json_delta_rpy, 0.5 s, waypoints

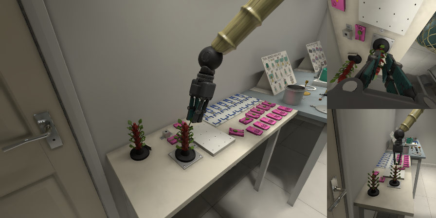R 764 59 180, 0 33 -94, -100 4 2, 17. Camera 400 473 506, 72 -52 -46, -61 -79 -7

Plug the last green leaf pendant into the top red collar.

{"arm": {"position": {"x": 1.1, "y": 4.3, "z": -5.2}, "grip": 0.00}}
